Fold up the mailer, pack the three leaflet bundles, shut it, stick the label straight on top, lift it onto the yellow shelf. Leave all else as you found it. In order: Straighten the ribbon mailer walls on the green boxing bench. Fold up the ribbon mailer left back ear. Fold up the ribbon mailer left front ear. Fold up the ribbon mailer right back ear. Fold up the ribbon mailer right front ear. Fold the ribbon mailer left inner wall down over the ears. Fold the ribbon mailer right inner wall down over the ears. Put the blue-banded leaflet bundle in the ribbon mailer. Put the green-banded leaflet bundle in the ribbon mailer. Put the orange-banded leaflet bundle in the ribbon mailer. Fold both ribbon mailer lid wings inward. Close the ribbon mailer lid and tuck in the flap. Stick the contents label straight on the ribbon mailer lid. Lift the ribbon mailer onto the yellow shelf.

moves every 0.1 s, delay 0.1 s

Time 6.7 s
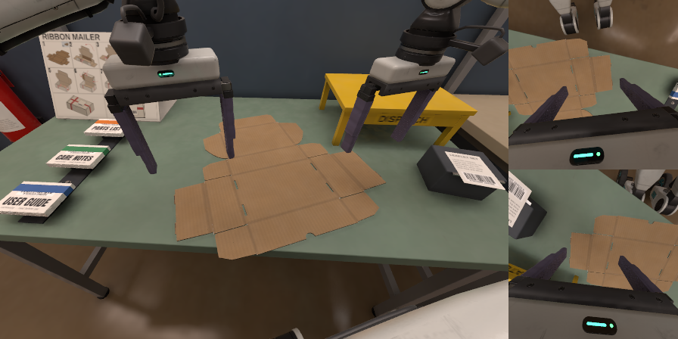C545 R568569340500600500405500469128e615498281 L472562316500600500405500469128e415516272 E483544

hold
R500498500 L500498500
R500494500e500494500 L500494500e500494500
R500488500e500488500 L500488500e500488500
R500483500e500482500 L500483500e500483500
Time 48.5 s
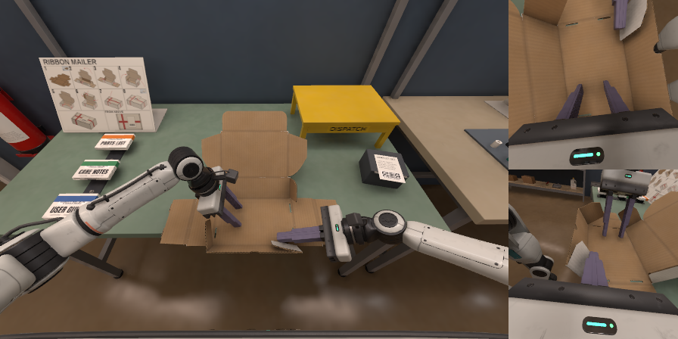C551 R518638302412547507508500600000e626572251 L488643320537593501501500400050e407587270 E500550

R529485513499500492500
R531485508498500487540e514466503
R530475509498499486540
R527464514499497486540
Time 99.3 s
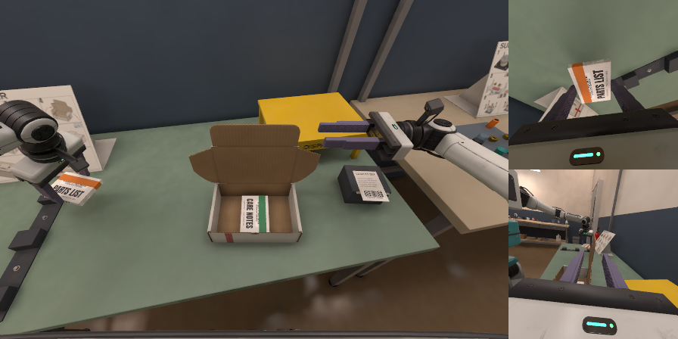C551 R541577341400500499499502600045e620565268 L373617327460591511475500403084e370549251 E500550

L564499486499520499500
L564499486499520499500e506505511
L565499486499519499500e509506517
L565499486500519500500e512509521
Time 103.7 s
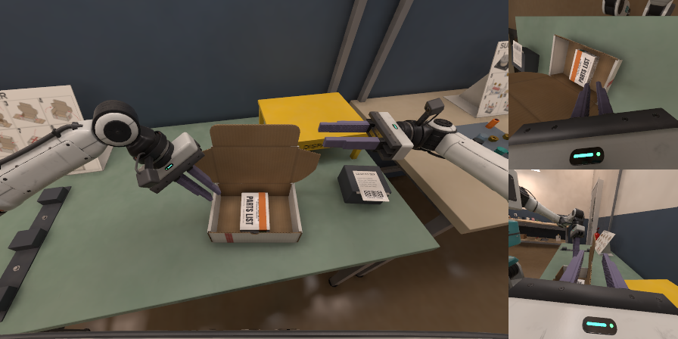C551 R541577341400500499499502600045e620565268 L473609319547588507426544449005e387566269 E500550

L475492510479485478500
L480493514479486478500
L484494517479486478500
L486495518478486478500
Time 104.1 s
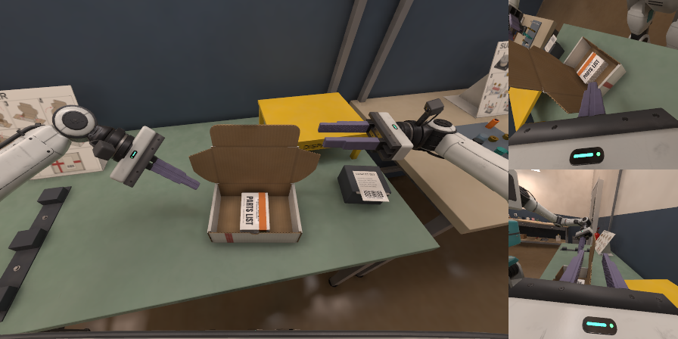C551 R541577341400500499499502600045e620565268 L462606324574567496457544422000e380566258 E500550

L487496520478486478500
L487496521479486478500
L487495521479486478500
L487495520479486478500
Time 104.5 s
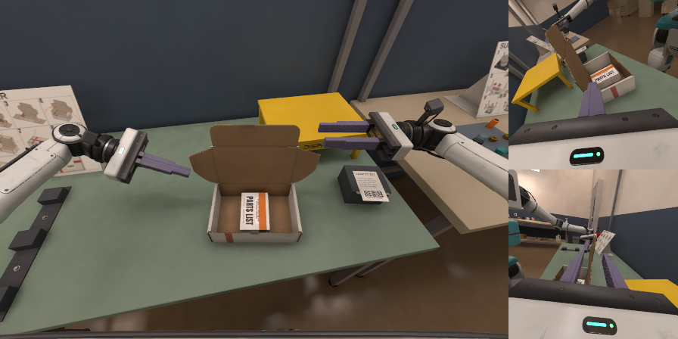C551 R541577341400500499499502600045e620565268 L456604332593536497488525404000e384572259 E500550

L487495521479486479500
L491497515484489485500
L496499507493495493500
hold
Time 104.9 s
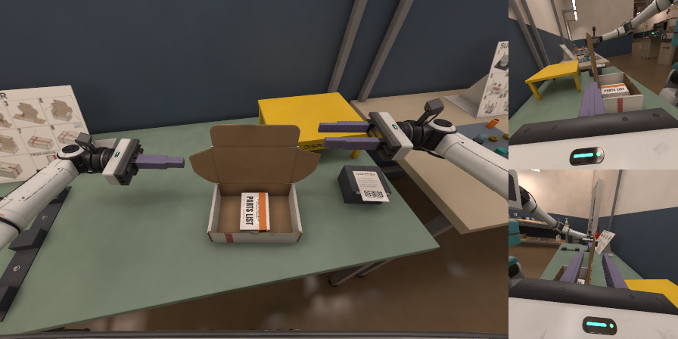C551 R541577341400500499499502600045e620565268 L451602339599511508508500400000e389578261 E500550

hold
R496500500499500500485
R476500500e492512504
R457500501498499500500e484521505
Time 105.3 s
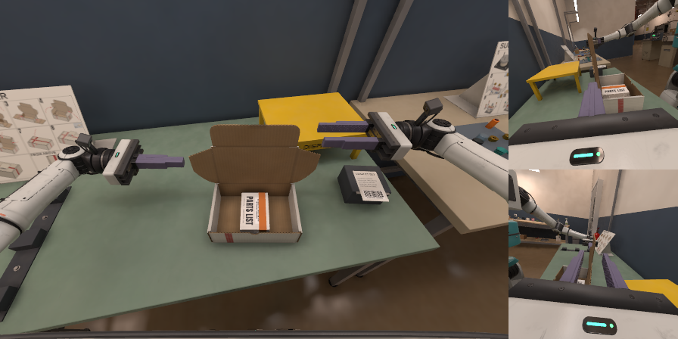C551 R539577341400500499499502600045e620565268 L451602340599510508509500400000e389579261 E500550

R454500501e482522505
R463500501500501500469e484520503
R480500500
R494500500
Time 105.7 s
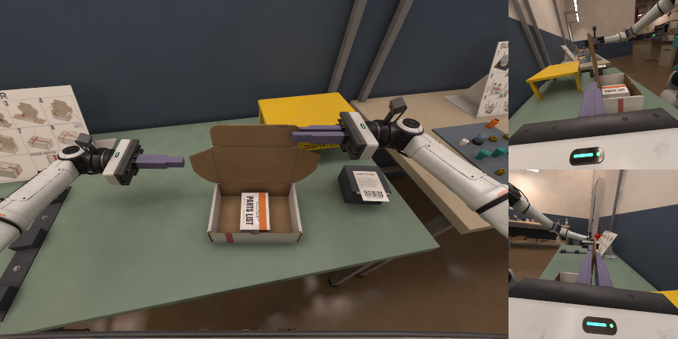C551 R521577341400500499499504600002e613574270 L451602340599510508509500400000e389579261 E500550

hold
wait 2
R499500499502500500500
R499500493516500500500e497511493
R499502487531500500500
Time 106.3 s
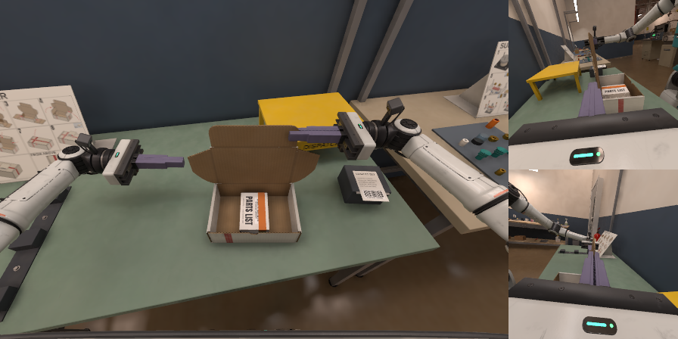C551 R521577341400500499499502600002e612575270 L451602340599510508509500400000e389579261 E500550

R500505485537500500500
R500507487538501500500
R500509488539501500500
R500512489539500499500
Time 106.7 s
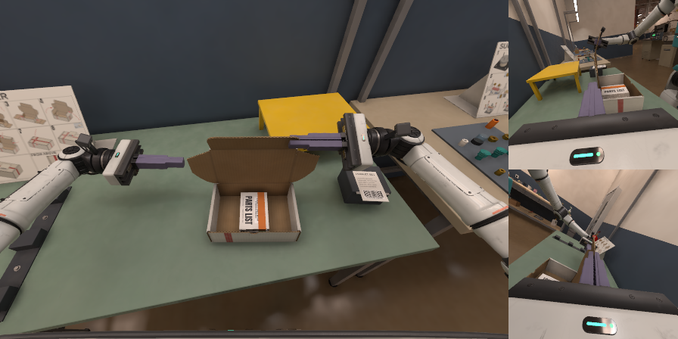C551 R521579335400499499499454589002e612581264 L451602340599510508508500400000e389579261 E500550

R500514491539500499500
R500516493539501500500
R500518495539501499500e494512492
R500519497538500499500e493510494
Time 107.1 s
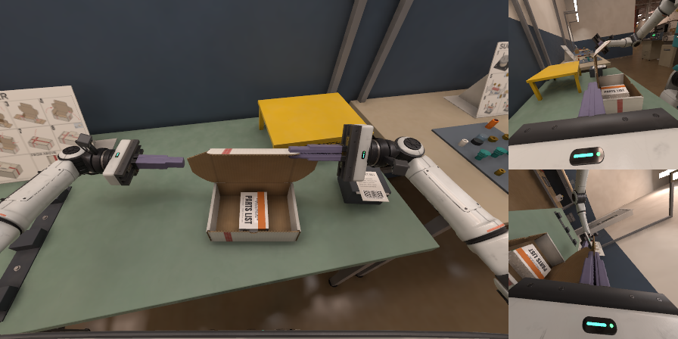C551 R521583330400499499500412548002e610587259 L451602340599510508509500400000e389579261 E500550

R500520500537500499500e491511496
R500520501537501499500
R500521503537501499500
R500521505537501499500
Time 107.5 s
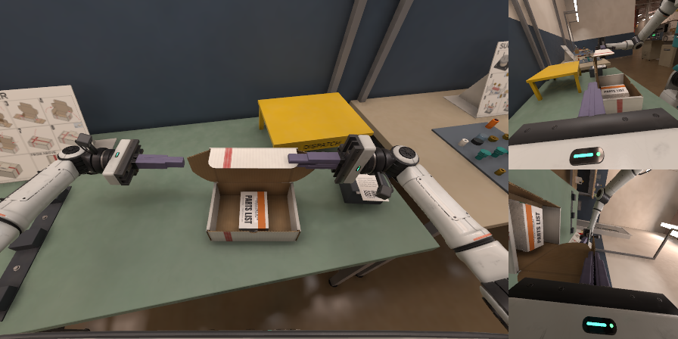C551 R521588329400499498501400491002e606592258 L451602340599510508509500400000e389579261 E500550

R500520508536501499500
R500520510536501499500
R500519511536502499500
R500518511534502499500
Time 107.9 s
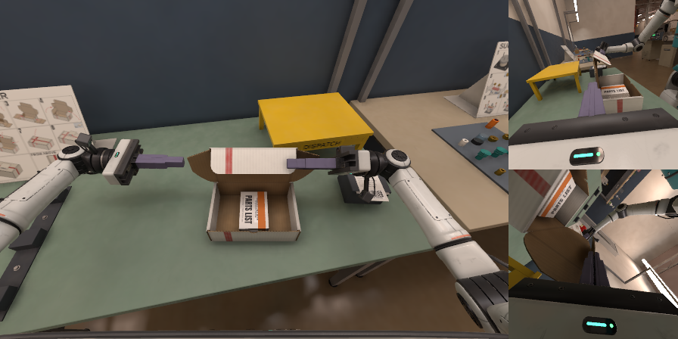C551 R521594332400499497503422438002e599595260 L451602340599510508509500400000e389579261 E500550

R500514508520502499500e494501503
R500510503503501499500e500499500
R500506497484501500500e506500495
R500502493470501500500
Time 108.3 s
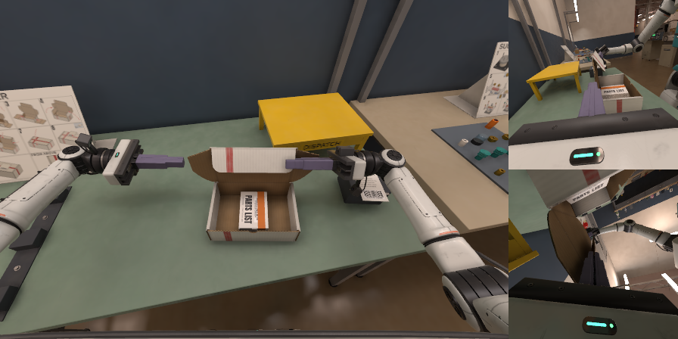C551 R521596335400499498502446416002e596596262 L451602340599510508509500400000e389579261 E500550

R500499491463500500500
R501497492462500500500
R501496493462500499500
R501495494462500499500
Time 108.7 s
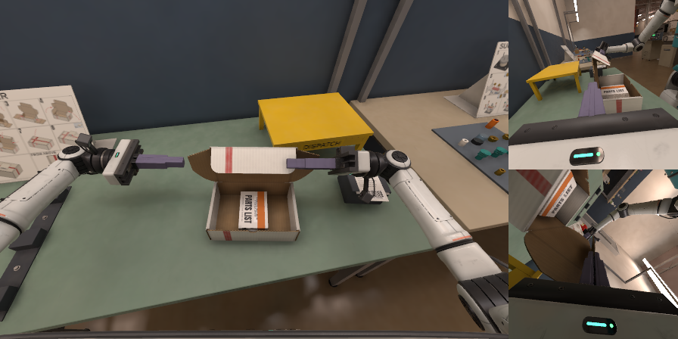C551 R521593331400499499501414448002e601595258 L451602340599510508508500400000e389579261 E500550

R501493496462499500500
R501493497464499500524
R501498498476499499500e510491502
hold
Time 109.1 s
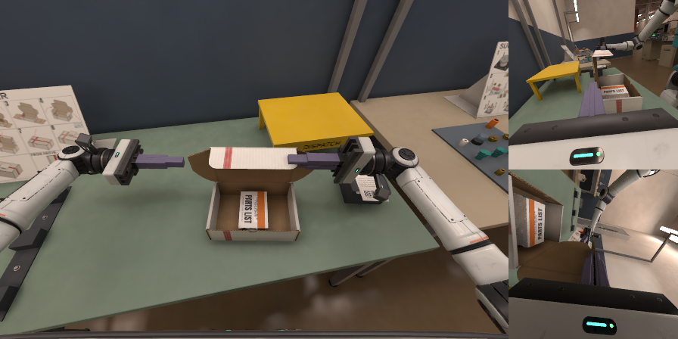C551 R521588329400499500501400498002e606592257 L451602340599510508509500400000e389579261 E500550

hold
hold
hold
R504500500499500500500
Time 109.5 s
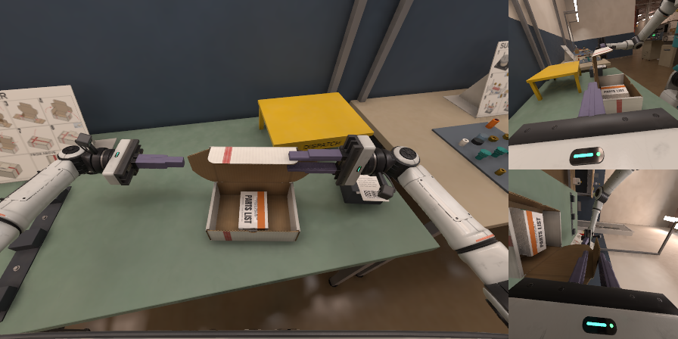C551 R521588329400500499500400506026e607591257 L451602340599510508509500400000e389579261 E500550

R529498500496500500500
R553498501490500500474
R552501506479500500500
R537505511468500501500
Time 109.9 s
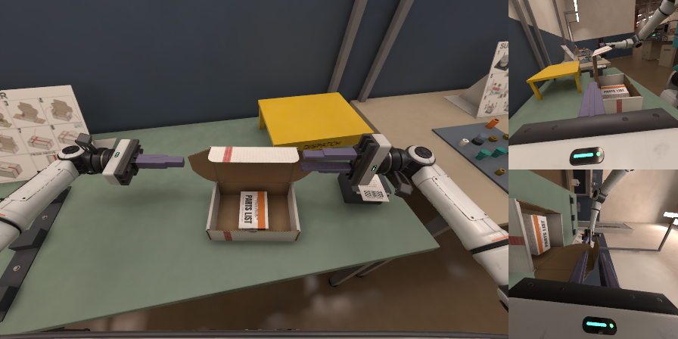C551 R533588329400500499500401513026e611588256 L451602340599510508509500400000e389579261 E500550

R527507513462500501500
R524509513461499500500
R520511512462501499500
R513513511463503498500e503490508
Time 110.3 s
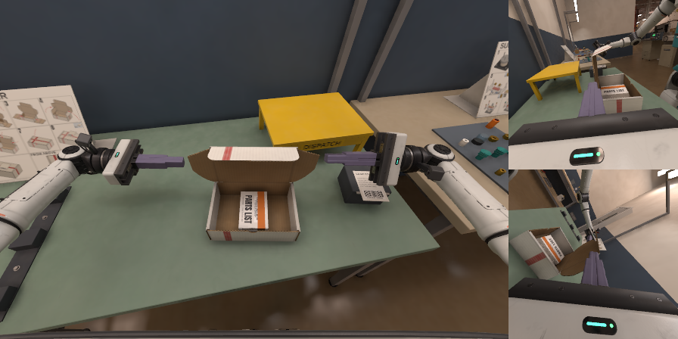C551 R547591335400500499500421562000e613582261 L451602340599510508509500400000e389579261 E500550

R507515509463504498500e504492504
R503518508463505497500e504494501
R500519507462506496500
R499518506465505496500
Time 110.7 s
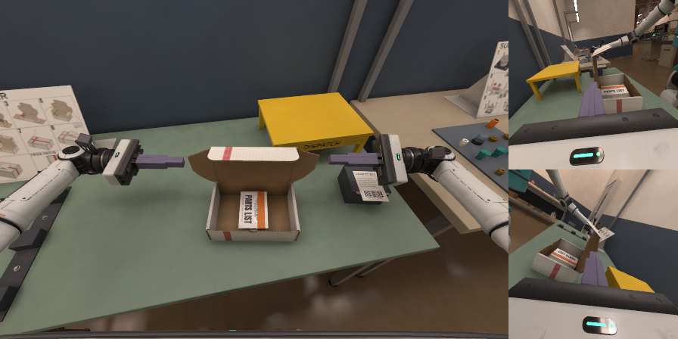C551 R550597339400504503502467594000e614579263 L451602340599510508509500400000e389579261 E500550

R499512504479503498500
R500504502493501499500
hold
R500500500500500500500
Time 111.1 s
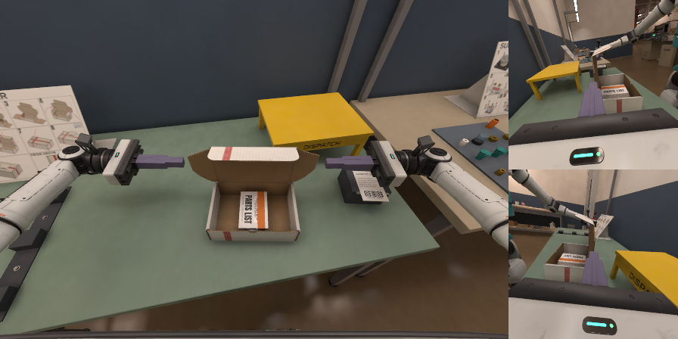C551 R550602341401510506506500600000e615578264 L451602340599510508509500400000e389579261 E500550

hold
hold
R491500500500501500500 L507500497500501500500
R482500500 L513500495
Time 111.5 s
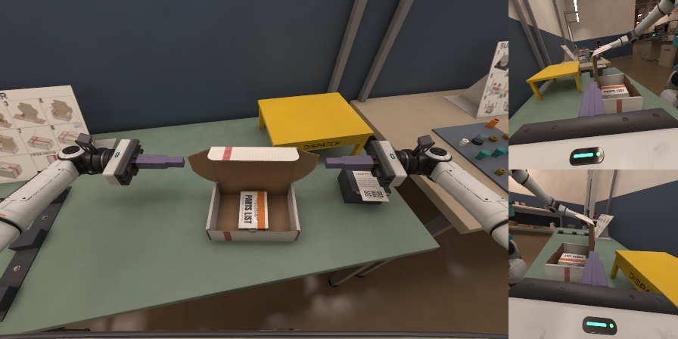C551 R550603341401510506506500600000e615578264 L451602340599510508509500400000e389579261 E500550

R484500500 L512501497500501500500
R490499499 L508500498
R494500492 L506500494
R495501485 L506500487
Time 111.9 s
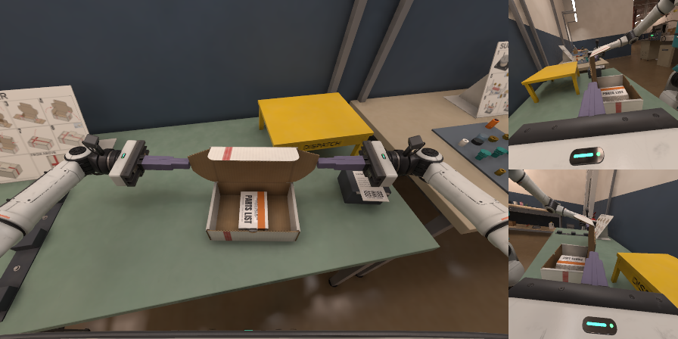C551 R544602341401510507507500600000e614579263 L455602338599511507507500400000e389580260 E500550

R493501482 L509500483
R491501482 L511500484e491499487
R488501482 L512500485
R486501484 L513501486
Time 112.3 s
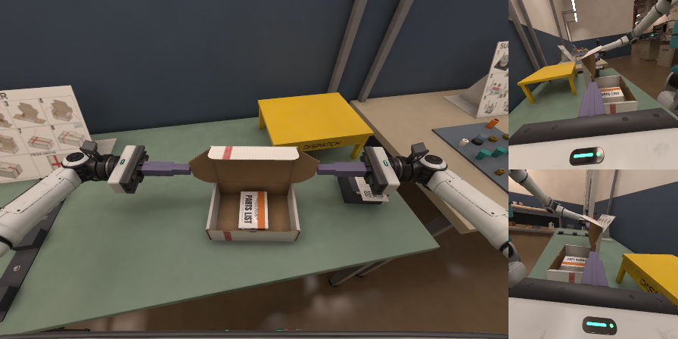C551 R543602334401510507507500600000e618580256 L458602333599511508508500400000e386580254 E500550

R485502486 L514501488
R484502488 L514501490
R484502491 L515501491
R483502493e502499497 L516501493
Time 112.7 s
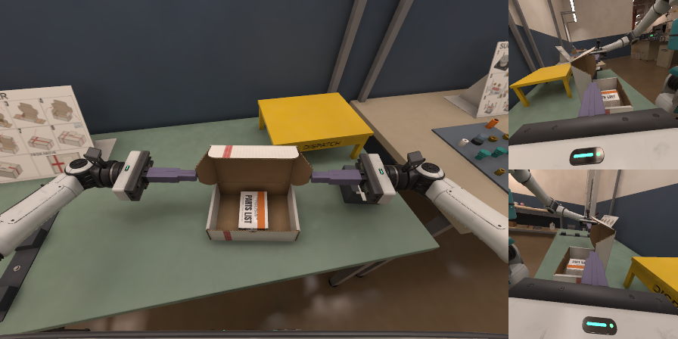C551 R537603328401510507507500600000e620580252 L463602327599510507507500400000e384580250 E500550

R482502495 L516502495
R482501497 L517502497
R482501500 L518502500
R482502502 L518502502
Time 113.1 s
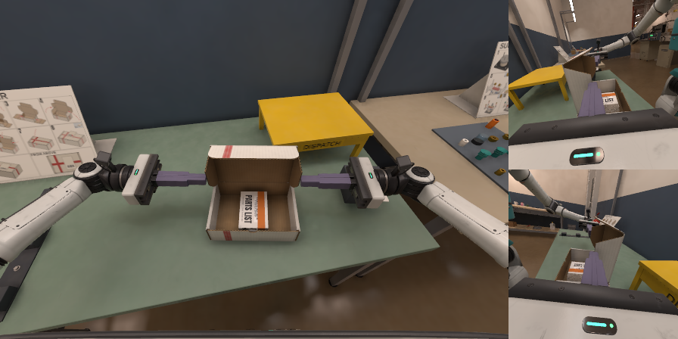C551 R530603325401510507507500600000e620581251 L470603325599510507507500400000e385582249 E500550

R481502504 L518501504
R483501505 L517501504
R490500503 L511500503
R500500501 L500500501
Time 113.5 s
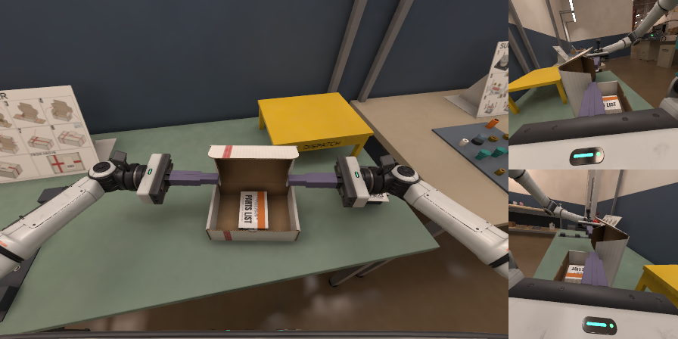C551 R522603326401510507507500600000e617583253 L478603326599510507507500400000e388584251 E500550

R521500497 L479500497
R541500495 L459500496
R549500498 L451500499
R545500505500500500530 L455499507500500500530e492489502
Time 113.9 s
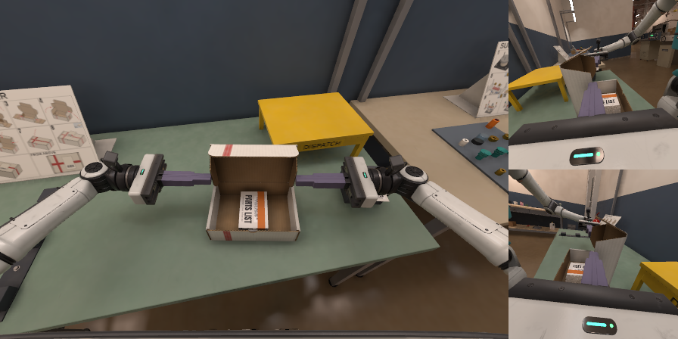C551 R530603326401510507507500600000e620581251 L469603326599511507507500400000e385582249 E500550

R527500520 L474500521
R505499532 L495499533
R489499532 L512499531
R484499524 L517499523
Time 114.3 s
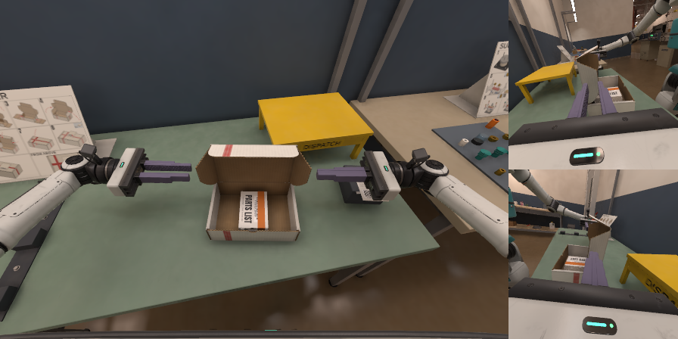C551 R542603333401510507507500600000e618580256 L458603333599510507507500400030e387580255 E500550

R488499512 L512500512
R496500504
hold
L500500500
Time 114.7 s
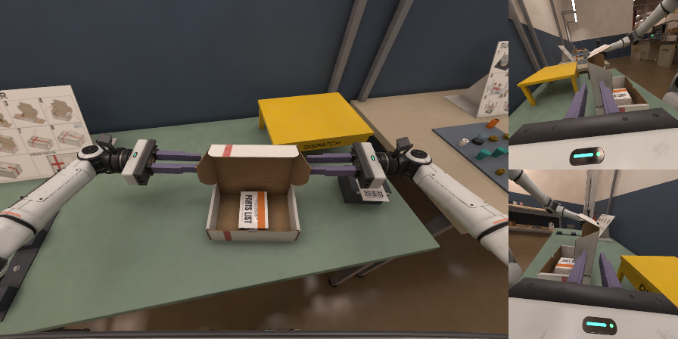C551 R537603340401510506506500600030e613581262 L462603340599510507507500400030e392581261 E500550

hold
hold
R491500501 L509500500
R482500502499500500500 L518500501499500500500
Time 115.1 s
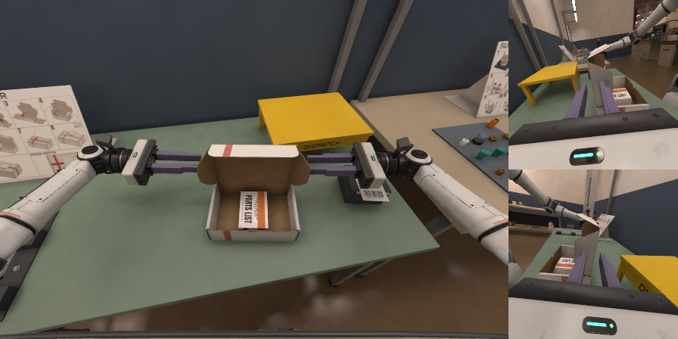C551 R537603340401510507507500600030e613581262 L463603340599511507507500400030e391581261 E500550

R480500501e497501503 L521500501
R482500500e498500502 L519500500
R483500499 L517500499
R484500497501500500500 L515500497501500500500
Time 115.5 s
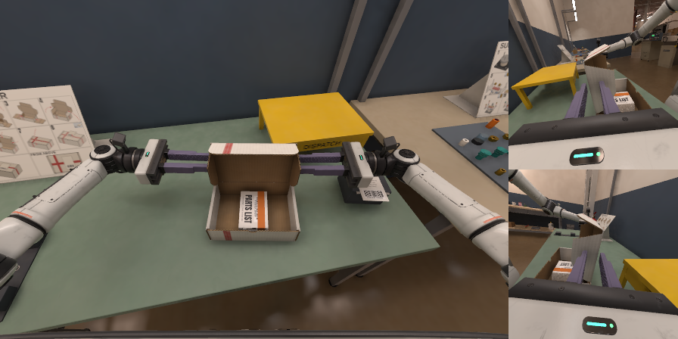C551 R529603340401510506507501600030e612582263 L471603340599511507507499400030e393582262 E500550

R490501488509501497500 L510501487508500502500
R495502478517501495500 L505502477517500505500
R498504473520501493500 L501504472521499506500
R499506473521501493500 L500507473521498506500e480498469
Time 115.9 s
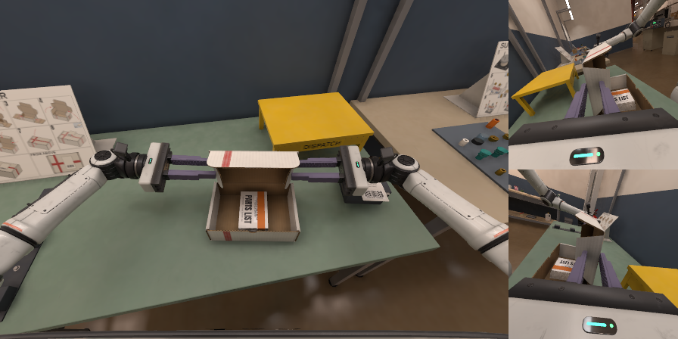C551 R526604333401514510507484598030e614583258 L474603334598515509507516402030e391583257 E500550

R499510475521502493500 L500510475521498506500e483497470
R499513476520502494500 L501513476521498506500e487500470
R499517478520502494500 L501517478520498505500e491502470
R499520480520503494500 L500520479520498505500e495504471
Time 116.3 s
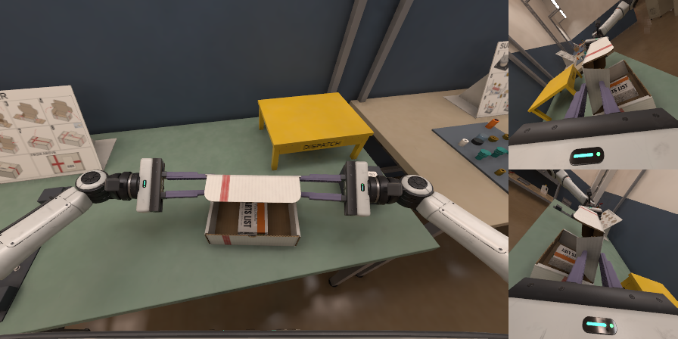C551 R526608323404519519508453588031e621582245 L474608323596519519508547412031e383583243 E500550

R499522481519503495500 L500522481519497505500
R499523484517503495500 L499522484517497505507
R500516490510502497500 L492514491511498503500
L484503498
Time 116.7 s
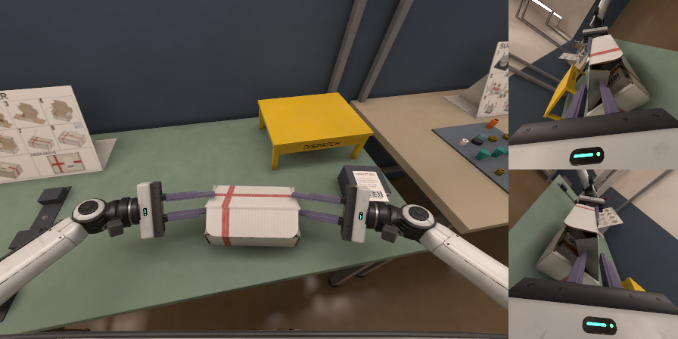C551 R525616316406519529507430571031e622585232 L474616316594520528507570429031e382585230 E500550

L473497504498500499500
L469492507494501499490
L479477517483500500500
L497464526471499501462
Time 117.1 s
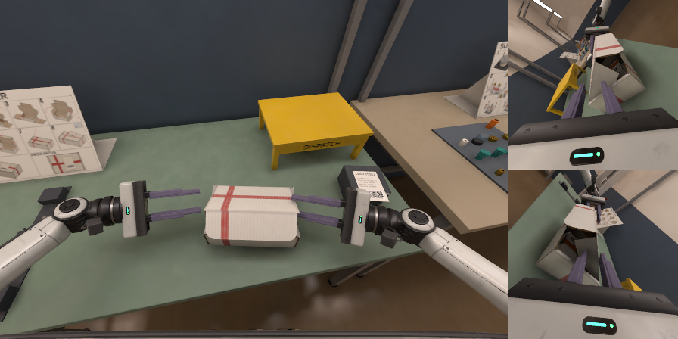C551 R525616315406519529508429570031e622586231 L463614318594521527507565425038e380582228 E500550

L527474518464499502500
L548492505464497503500
L548504496473497503500
L538510492482499501500
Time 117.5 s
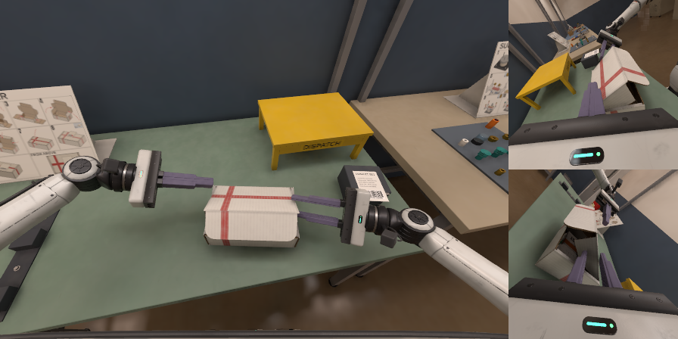C551 R525616315406519529507429570031e621586231 L476605324593534516508522403000e378575245 E500550

L533513491485500500500
R502502501499500499519 L530512492487500500500
R508499502 L518507495492500500500
R517495504 L506503498
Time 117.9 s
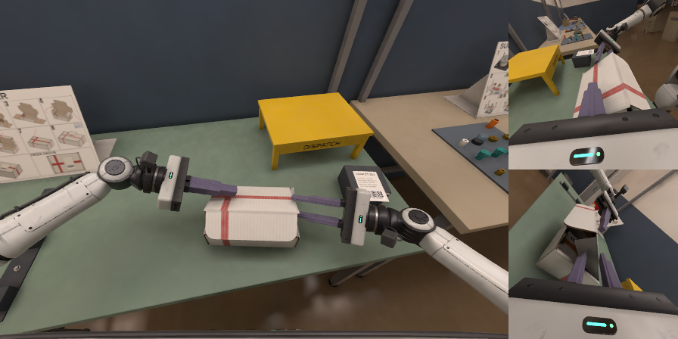C551 R526616315406519528507429570032e622586231 L490610320593537508508501400000e384578253 E500550

R527494504497500501500
R532495501495500502460
R523498485489502504500
R510500468482504507500
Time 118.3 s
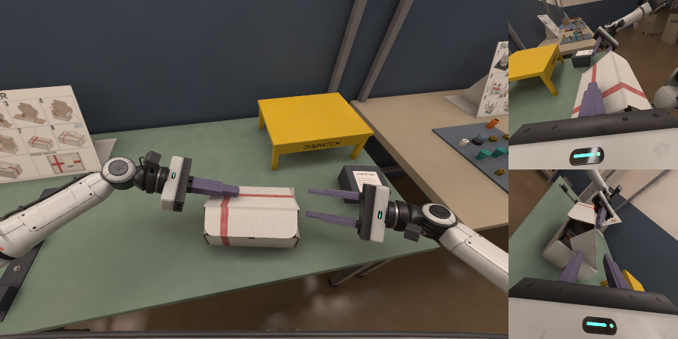C551 R537614316406519528508433574050e625582230 L490610320593537508509500400000e385579253 E500550

R504502460479505509500e508487466
R502502459478506509472e502491461
R497499462476508507500e501488462
R492497466474509504500e504480468
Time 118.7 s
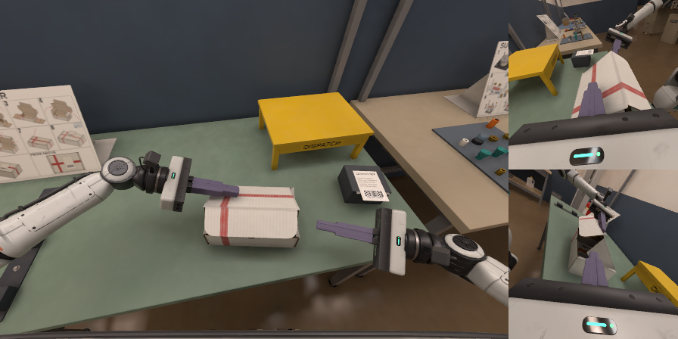C551 R539614299407518531522462590000e629575216 L490610320593537508509500400000e385579253 E500550

R489496468473509503500e507474476
R490496470475509503500e508471483
R494497481485505502500e505482491
R497499493495501501500
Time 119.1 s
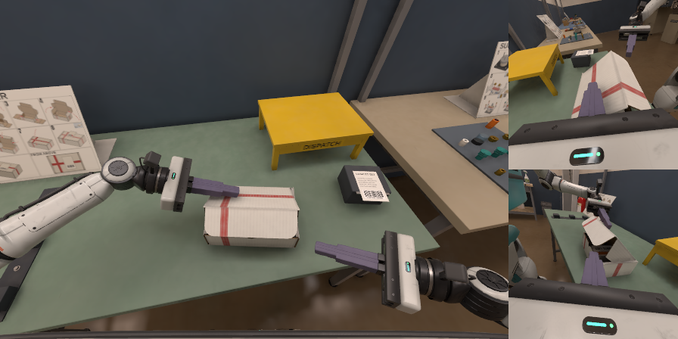C551 R535613285410527535536498593000e632564205 L490610320593537508509500400000e385579253 E500550

hold
R500500500
R498500500500500500500
R484499501500502500500
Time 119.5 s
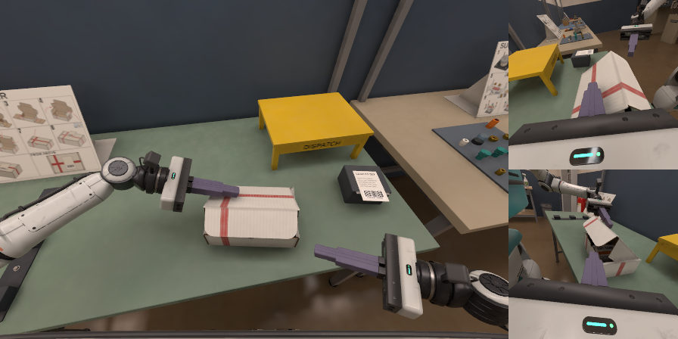C551 R535613285410527534536500593000e632563204 L490610320593537508509500400000e385579253 E500550

R468498501500503500500 L500501498
R461497500500503500500 L500501497500501500500
R462497500500503500500 L500501497
R471498500 L500501498500501500500
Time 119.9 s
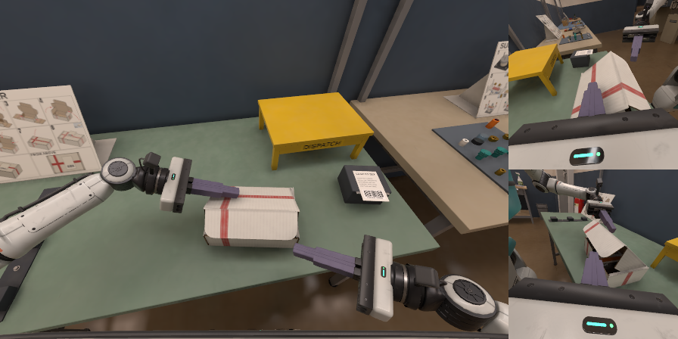C551 R521612285412527538539500592000e632566210 L490610319593537507508500400000e385579253 E500550

R479498500500502500500
R483499500 L500501499500501501500
R483498500500501500500
R487499503500501500500 L500501499
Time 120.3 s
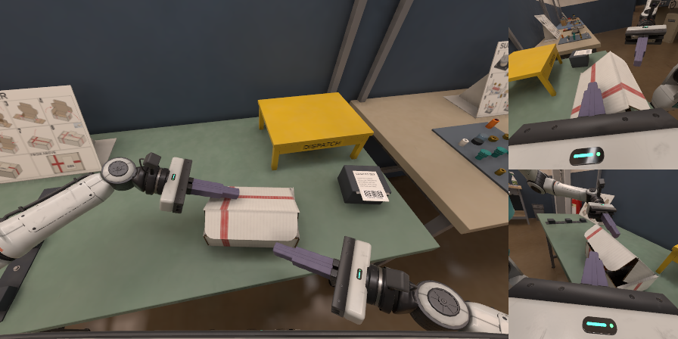C551 R512611285413527540542500591000e633569221 L490610319592538506507500400000e385579253 E500550

R494499510
R499500515
R501500517
R501501515
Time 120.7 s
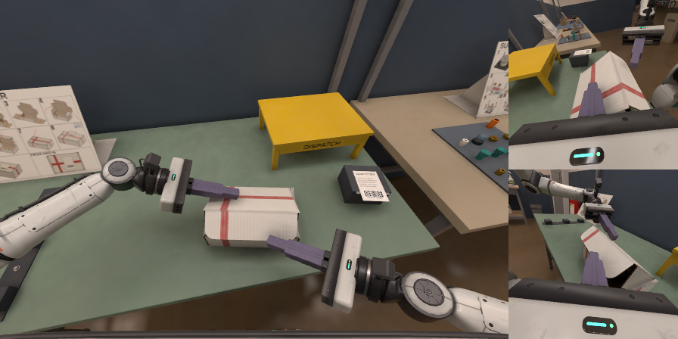C551 R509611290413527541543500590000e633568231 L490610319592538506507500400000e385579253 E500550

R501504512 L500501499
R501507509 L500502498
R501508507 L500503498
R500507507 L500503498
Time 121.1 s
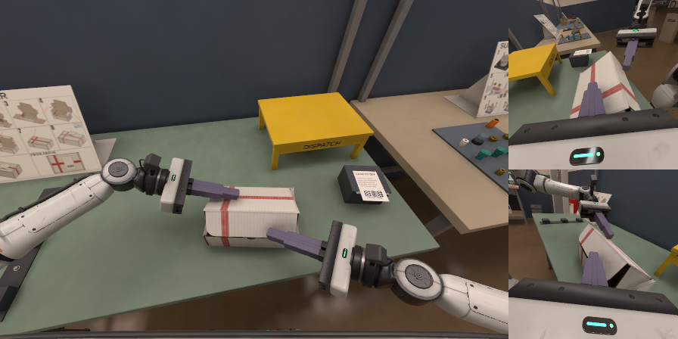C551 R509613294413527541542500591000e631570234 L490610319593537507507500400000e385579253 E500550

R500507507 L500504498
R501508507 L500504498
R501508507 L500505497
R501507506 L500506497
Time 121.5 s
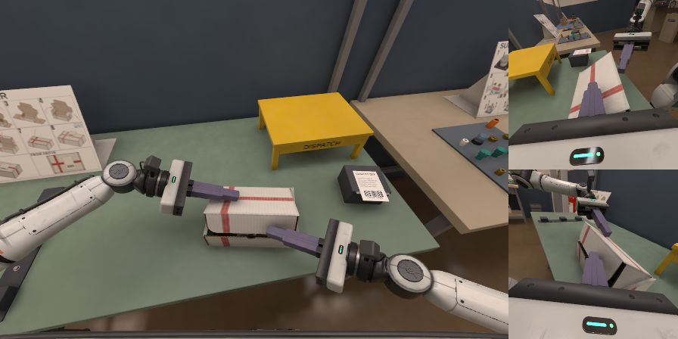C551 R509616297413527541542500591000e630574233 L490611318593537507507500400000e385579252 E500550

L500507497
L500509496
R500499502 L500511496
R501497499 L500510496
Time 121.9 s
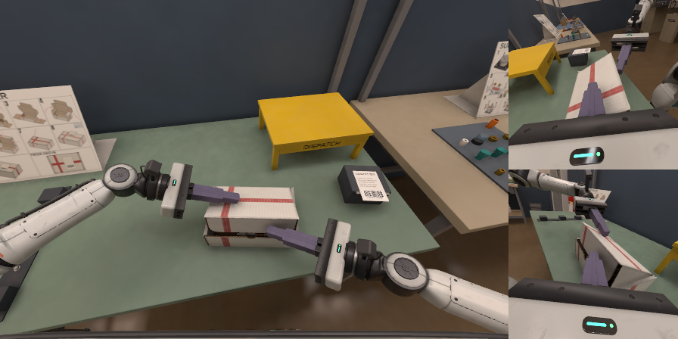C551 R509618298413527541542500591000e629576232 L490613317593537507507500400000e385580252 E500550

R505494491 L500509497499501501500
R508492483 L499509497
R509492478 L499511497
R512492483502499499540 L499514497
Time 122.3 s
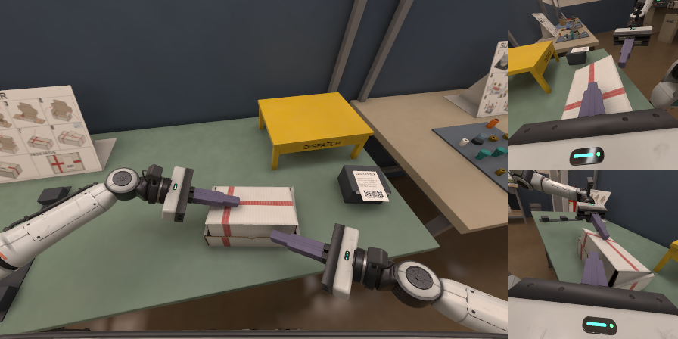C551 R512615293413527541543500590000e630573228 L490616316593537506506500400000e385581251 E500550

R521494496507497497500 L499513497e500501499
R529495506512496496500 L499510498
R534496510514495495500 L499509498
R542495513518494494500 L500509498
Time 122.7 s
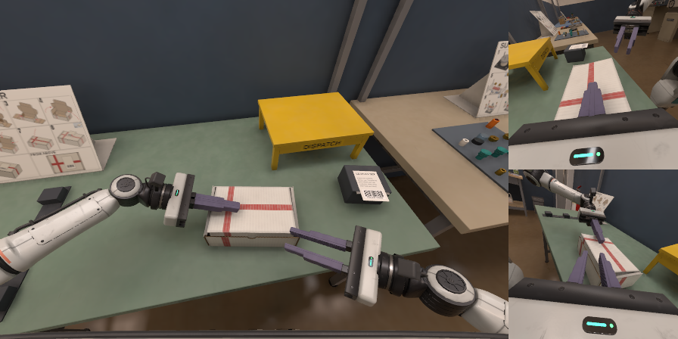C551 R522613291412526540538487591038e631570215 L490621315593537506506500400000e385582250 E500550

R551494516522492493500e494501479 L500511498
R556495518524491492500e494504487 L500508498
R557497520524491492500e494509496
R557500520520493493500e496510504 L499495504
